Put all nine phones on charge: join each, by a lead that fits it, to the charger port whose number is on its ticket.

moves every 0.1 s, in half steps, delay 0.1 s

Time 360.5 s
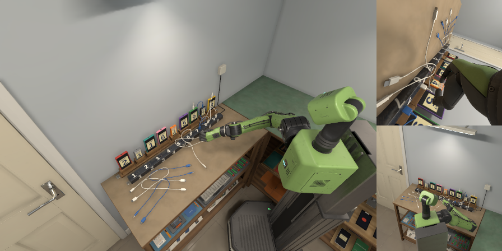C546 R520736461437534570428509431009t517530606i518564608m506543574r490541566e635720471

B500500506
B500500520
R498500499 B500500539
B500500554
B500500559
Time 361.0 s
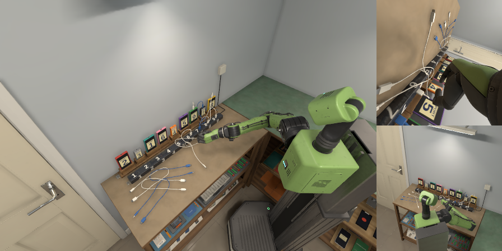C546 R514736453432534565433509426009t517530606i518564608m506543574r490541566e625720470

R500500497 B500500553
B500500539
B500500519
R500500503
hold
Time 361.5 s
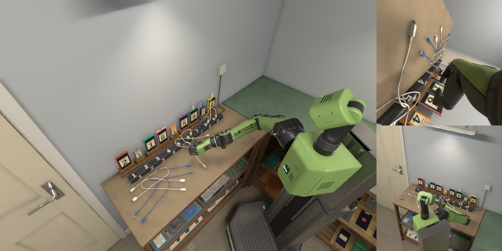C546 R502736434424534556444509418009t517530606i518564608m506543574r490541566e612721468

hold
hold
hold
R500498500493496501500t500501499i500498499
R502496499487492501500t501505498i501495498m500500499r500500499
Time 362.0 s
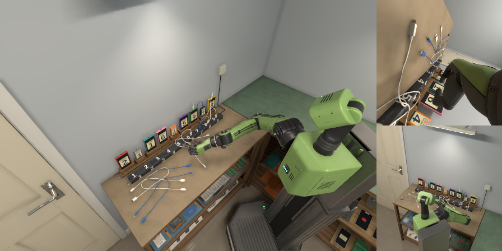C546 R502736435424534556444509418009t517530606i518564608m506543574r490541566e612719469

R502494496477488498500t500502499i500498499m500500501r500499500
R499494493472484495500t501505498i501495498m500500498r500500498
R499494490470482489500t500499501i500500501m500500501r500500501
R498496489468482485500t500503499i500496499m500500498r500500499
R497496487466482482500t499498502i499502502m500500501r500500501
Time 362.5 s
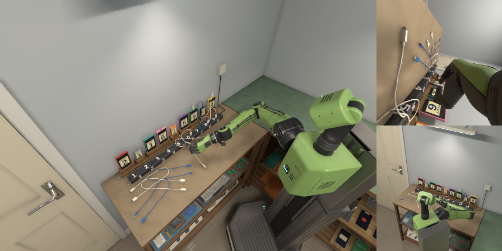C546 R502735433420545539453494412002t518534605i518560606m506543573r490540565e609702479

R497496487465482478500
R498492489465484475500r500500501
R501494492464486471500i500501500
R502492493463488466500
R506490495463490463500
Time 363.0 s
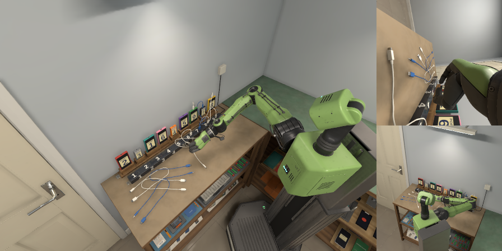C546 R502735429428569510463475411005t517532606i518561608m506543574r490540566e600678484

R508488493466494461500
R512486495468496457500
R514484498469498452500
R516484500471500451500
R517484501474504449500
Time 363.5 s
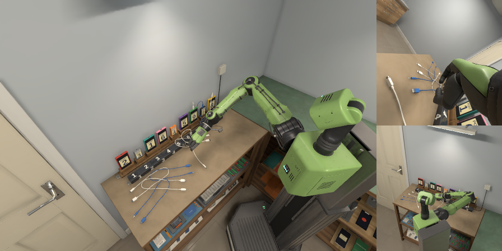C546 R505733427457589483456463418005t517532606i518562608m506543574r490540566e591661482

R517484501480508446500
R516482500483512443500
R516484500486514444500
R514486498488516444500
R513488499491518444500
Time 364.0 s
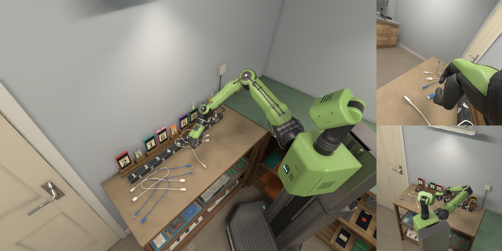C546 R511729426499594467435475428005t517532606i518562608m506543574r490540566e582649477

R509488498496516453500
R506492498498512467500
R503496497498506483500
hold
hold
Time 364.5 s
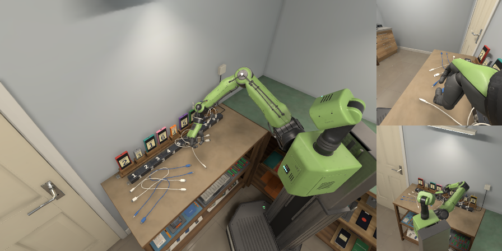C546 R514726426528588461422497438005t517532606i518562608m506543574r490540566e575642471

hold
hold
R499510498e499508498
R500524500500500500500e499524498
R500542500e499538498
R497554500e500546500
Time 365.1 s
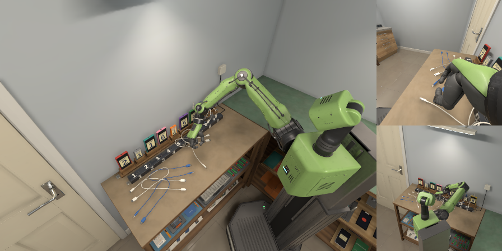C546 R515729426528588461422497438005t517532606i518562608m506543574r490540566e575646471

R499558498e498550501
R499552498e500548500
R499548498e500546500
R497544500e500546500
R497534500e500540497
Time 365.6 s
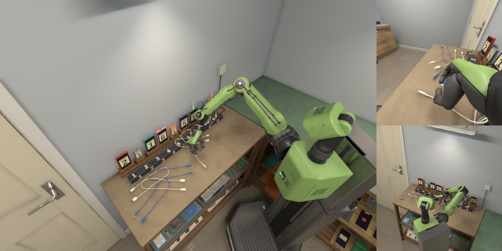C546 R515742426527588462422497438005t517532606i518562608m506543574r490540566e575657471

hold
R499504498500500500500
hold
hold
hold
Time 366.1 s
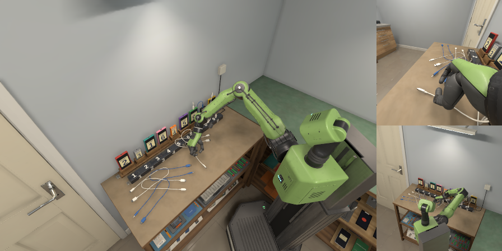C546 R514746426528588461422497438005t517532606i518562608m506543574r490540566e575662471

R505530493505504503500
R508552488510508505500
R509544489507508505500
hold
R500502500501500502500
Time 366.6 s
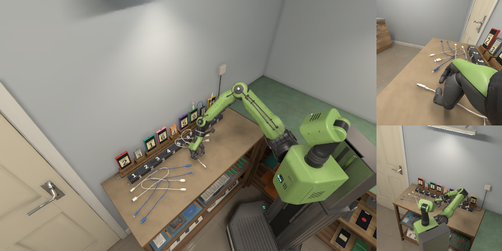C546 R516754424524590464419498441005t517532606i518562608m506543574r490540566e575664472

hold
R499500498
hold
hold
hold
hold
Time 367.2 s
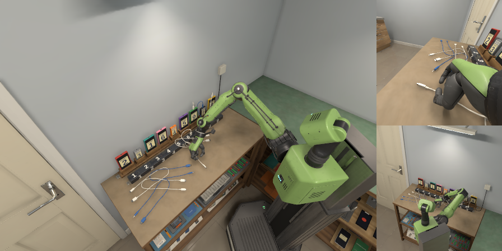C546 R516754424524591465419498441005t517532606i518562608m506543574r490540566e574664472

R502500499
hold
R502500499
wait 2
R510514481503502500500
R521526466507502502500
R522530465510502502500
R516524476510502505500
R509520486508502506500
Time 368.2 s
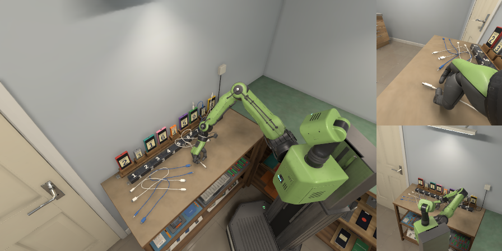C546 R519758419522592468419500442005t517532606i518562608m506543574r490540566e573664471

R505516493508502506500
R503512497
R502508499504500502500
hold
hold
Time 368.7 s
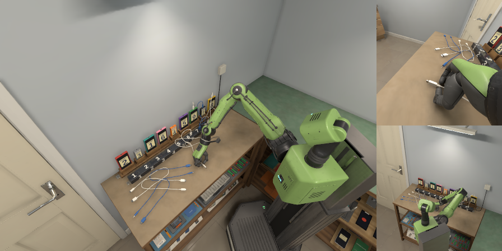C546 R520762418518595474418500443005t517532606i518562608m506543574r490540566e572664471

hold
Rt500505500i500495500
hold
Ri500495500
Ri500495500
Ri501495500
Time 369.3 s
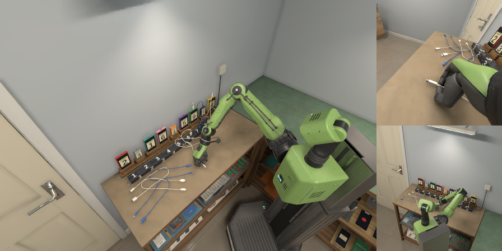C546 R520762418518595474418500443000t517537607i518556608m506543574r490540566e572664471

Rt500497500i501495500
Rt501506496i502492495m500500499r500500499
Rt502516491i503485490m500500497r500500497
Rt503522486i504482485
Rm500500497r500500497
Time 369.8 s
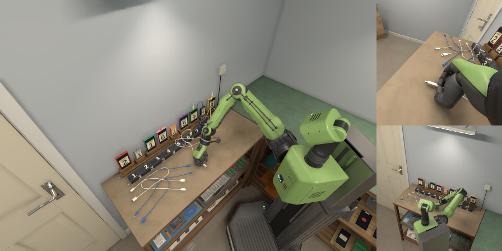C546 R520762418518595474418500443000t517538606i520551607m506543572r490540564e572664471

Ri504482486m500500497r500500497
Rm500500497
R499496498t503520486m500500497r500500497
R499490498496500498500m500500497r500501497
R500482500490498495500
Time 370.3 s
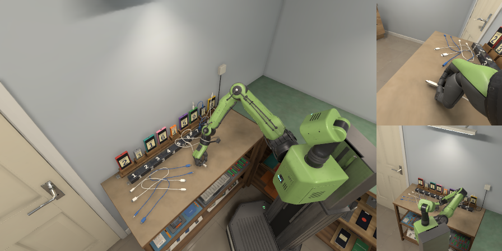C546 R520761418519594473418500443000t517539606i519551607m507544567r490541559e572664471

R500472500486496491500t504521486m500500497r500501498
R500464500485496489500
R498462501486496491500i504481486m500501498r500501498
R500472500489496494500
R500486500495498497500
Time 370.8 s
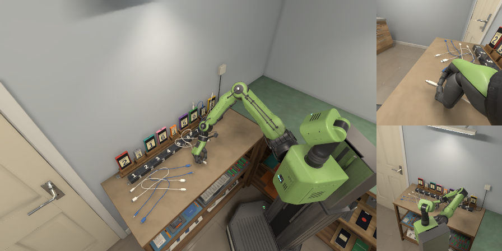C546 R520754417526589464420499440000t517539606i519551607m507544564r490542556e574663471

R500496500
hold
hold
hold
B500500496
B500500484
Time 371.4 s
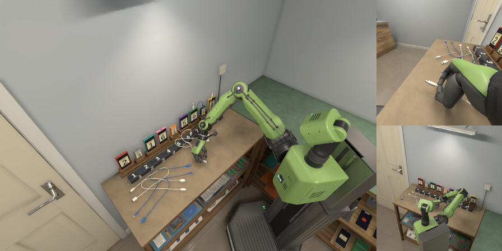C546 R520753417527589462420499440000t517539606i519551608m507544563r490542556e574663471

B500500465
R501500501 B500500448
R503500503 B500500436
B500500432
B500500433
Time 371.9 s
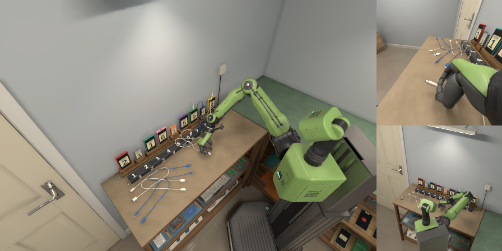C546 R530753435521588459412499453000t517539606i519551608m507544563r490542556e589663479

B500500441
B500500455
B500500472
hold
R498500496
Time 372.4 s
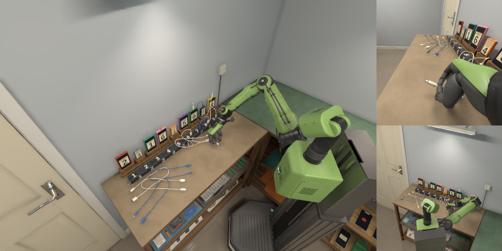C546 R544753452514588455405499468000t517539606i519551608m507544563r490542556e613663486

hold
hold
hold
R485474494504496505500
R470444487510492511500
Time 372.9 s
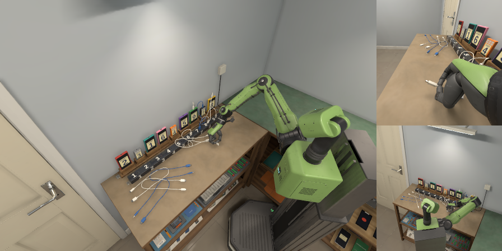C546 R543753451514589456405499468000t517539606i519551608m507544563r490542556e612663486

R452412479517488515500
R448392474524488519500
R444380473531492523500
R445376475534496525500
R447378476539502528500
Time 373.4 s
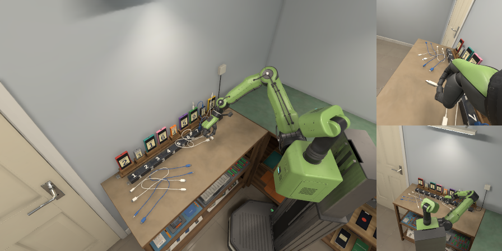C546 R530728447502597476409492459000t517539606i519551608m507544563r490542556e609645477

R449382477540506531500e512404417
R460406481533506527500
R476436486522506518500
R486464496512504512500
hold
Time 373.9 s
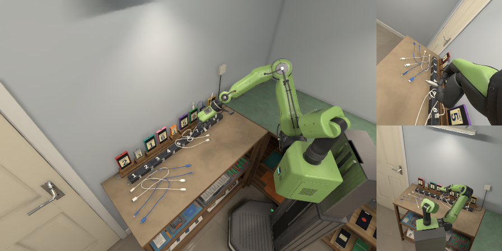C546 R520704443482598504410485459000t517539606i519551608m507544563r490542556e611623458

R499500502
hold
R501500498
hold
hold
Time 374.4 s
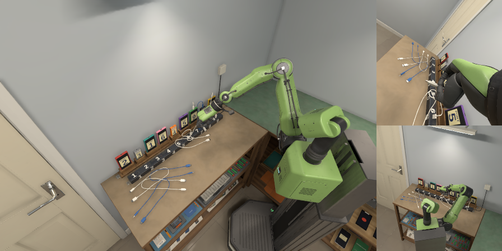C546 R519704443481598505410484460000t517539606i519551608m507544563r490542556e611622457

hold
R500506500
R500520500e498518499
R500534500e498534499
R500538500e502542497
R500528500e502530497
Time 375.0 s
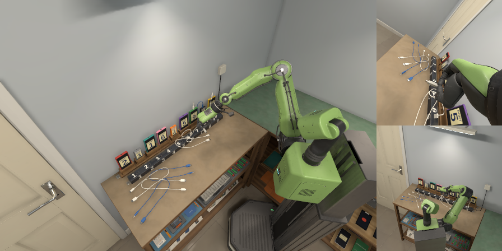C546 R519709443481598505410484460000t517539606i519551608m507544563r490542556e611628457

Re499516497
hold
R500500500
R500502500
hold
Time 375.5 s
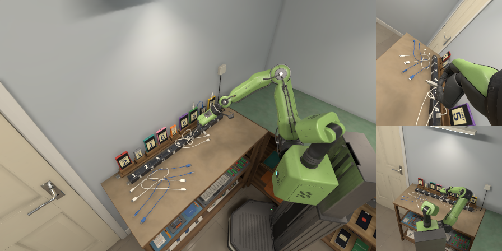C546 R519711443481598505410484459000t517539606i519551608m507544563r490542556e611630457

hold
hold
hold
R503508507502490492500
R509518512504480481500
R516526521505468473500
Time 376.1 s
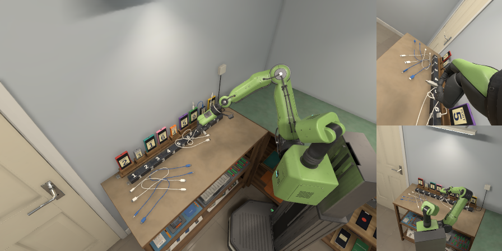C546 R520712444484599505411488455000t517539606i519551608m507544563r490542556e610631458

R522530525505460468500
R529526529503456467500
R535520530499454467500
R540512531495454469500
R541518529491456472500
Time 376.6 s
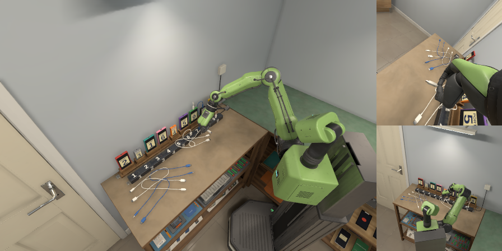C546 R528719451509599505433510426000t517539606i519551608m507544563r490542556e600636460

R546554520485466477500
R552596510479478481500
R561620503474488485500
R567620498475490487500
R567616484478492489500
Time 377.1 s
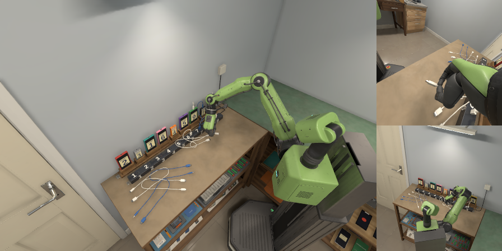C546 R542738454526596493454506412000t517539606i519551608m507544563r490542556e595652471

R565608473485494491500
R548588475
R528562484
R511532493
hold
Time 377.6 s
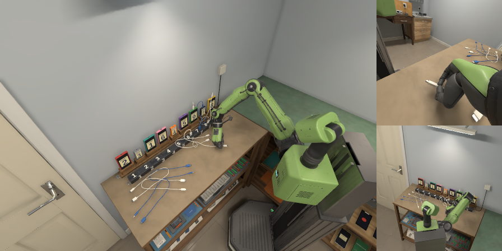C546 R555761449531594485457500410000t517539606i519551608m507544563r490542556e594663476

hold
hold
R500500500t504519487i504483486r500500501
Rt502510494i501493493m500499504r500499504
Rt501498499i499506499m500499506r500497507
Rt500493501i498511500m500500506r500497507
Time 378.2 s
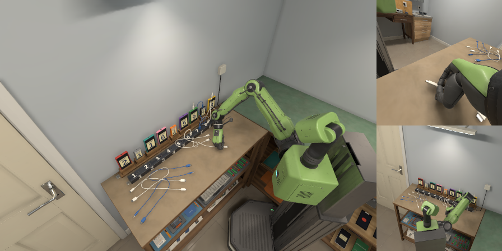C546 R555761449531594485457500410000t517539606i520551608m507544564r490542557e594663476

Rt500492502i496511501m500500506r500499506
Rt500494501i497507501m500500505
Rt500498500i499502500r500501502
Ri500499500
R498494499498500499500
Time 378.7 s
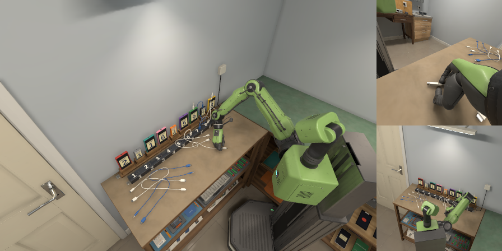C546 R555761449531594485457500410007t517531607i518563608m507543573r490540566e594663476

R498482499497500498500
R491470504498500499500
R477460512503502502500
R467460516510502503500
R466468515511502504500
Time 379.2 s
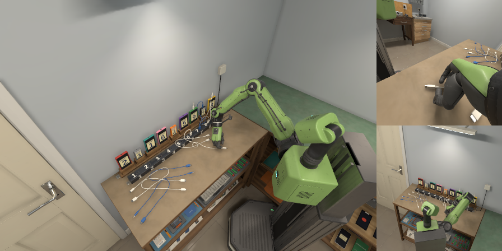C546 R553756450531594484457499410006t517531607i518562608m507543574r490540566e595661476

R475480511510502503500
R487490506
hold
hold
hold
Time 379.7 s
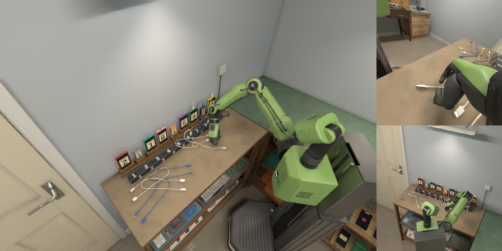C546 R547751453529595490455504411006t517531607i518562608m507543574r490540566e593657473

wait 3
R502500501
hold
hold
R500500500
hold
Re497496501
R500490500e497486501
R500472500e500472500
R500458500e500460500
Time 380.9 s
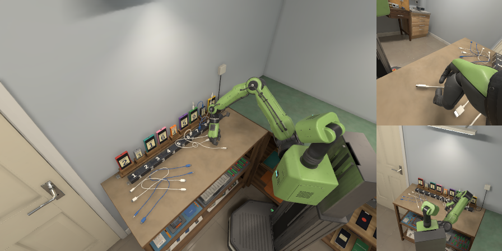C546 R547750453529595490455504411006t517531607i518562608m507543574r490540566e593654473

R501452498e500454500
R501460498e500458500
R500474500e499474502
hold
R500500500
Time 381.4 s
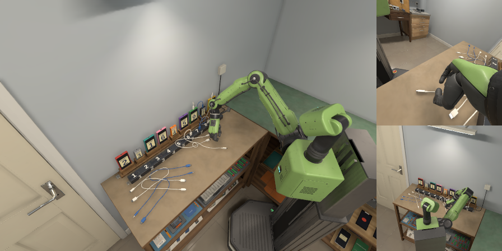C546 R547741453529595490455504411006t517531607i518562608m507543574r490540566e593646473

hold
hold
hold
R522530487498480503500
R540562475496460507500
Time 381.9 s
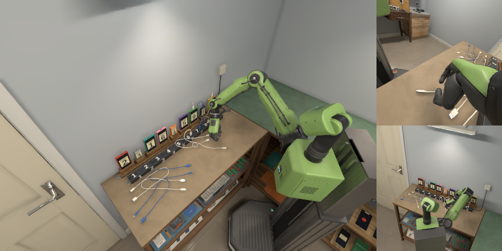C546 R549743452528595491459503409006t517531607i518562608m507543574r490540566e592647473

R553580469493450508500
R551572470493454508500
R536556479497470510500
R515536490501488510500
R503522499504498509500
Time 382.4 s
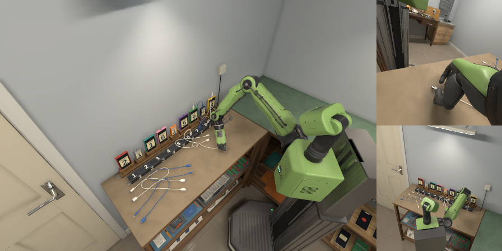C546 R558758447524597495489498401006t517531607i518562608m507543574r490540566e586653472

R499512497503500507500
R498504492503502507500
R499500486503502507500
R500500484503500507500
R500500484502500508500
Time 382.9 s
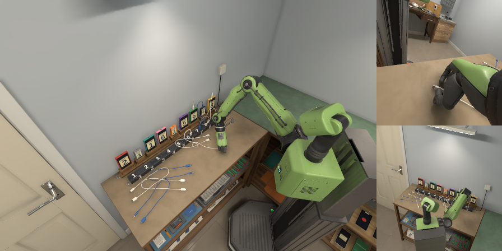C546 R558761445517598498489500401006t517531607i518562608m507543574r490540566e586653473

R499498483502500508500
R498496485502502508500
R498490492502500501500t501501500
R497484501498500496500
R479478511501500505500
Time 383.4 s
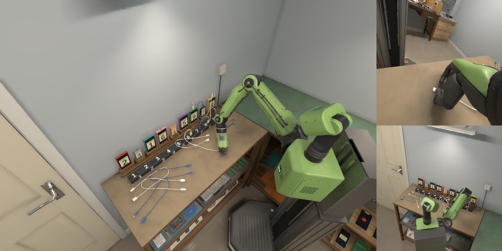C546 R558759442514599499489501401006t518532607i518562608m507543574r490540566e587651473

R460474516507502520500
R448474520510504529500
R450476522512506530500
R466486515509504520500
hold
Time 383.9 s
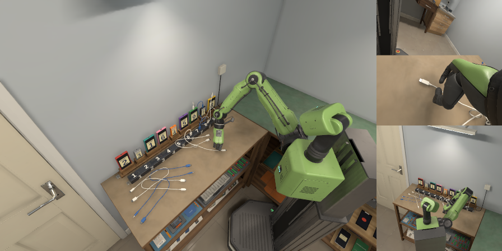C546 R546753447495600506486505401006t518532607i518562608m507543574r490540566e592647473

hold
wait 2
R500496500
R498492499
R498490499e502490501
Re502492501
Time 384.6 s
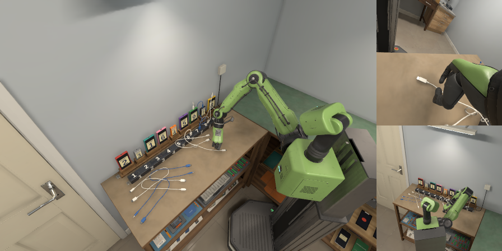C546 R546752447494600506485506401006t518532607i518562608m507543574r490540566e592646473

hold
hold
R500498500
R500498500
hold
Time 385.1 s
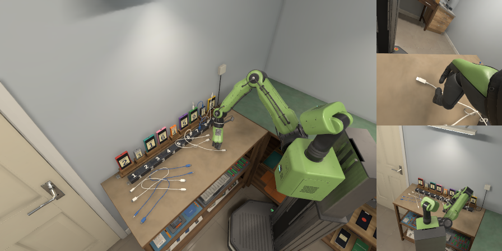C546 R546752447494600506485506401006t518532607i518562608m507543574r490540566e592645473

B500500508
B500500519
B500500524
B500500516
hold
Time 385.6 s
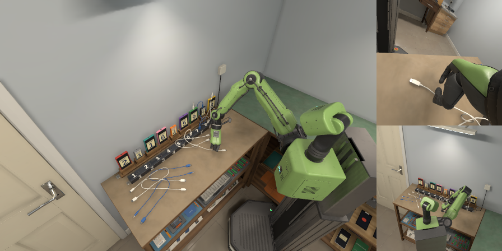C546 R541752442494600506491506401006t518532607i518562608m507543574r490540566e587645470

hold
hold
hold
hold
R497490501499494497500
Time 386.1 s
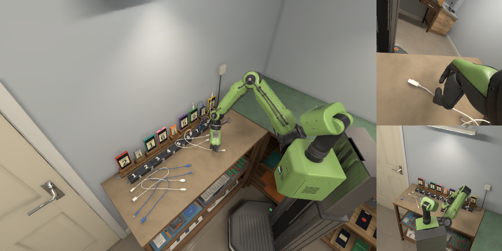C546 R541752442494600506490506401006t518532607i518562608m507543574r490540566e587645470

R497482505499490497500
R498488506501486496500
R501502506501484496500
R505516503502488497500
R506524502503496499500
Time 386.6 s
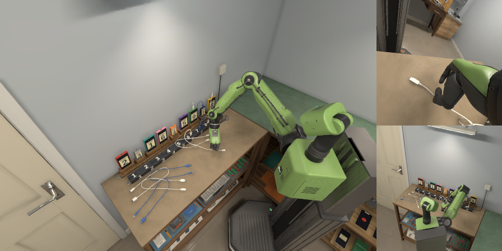C546 R541750443496600506501506400006t518532607i518562608m507543574r490540566e584644468

R504520501
R503508499
hold
hold
R500500500
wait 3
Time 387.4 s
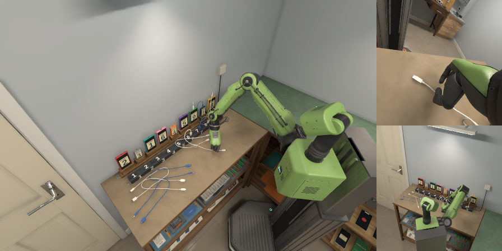C546 R542753444496600507501507400006t518532607i518562608m507543574r490540566e583646468

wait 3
E509499
E532495
E562490
E583486
E582486
E559490
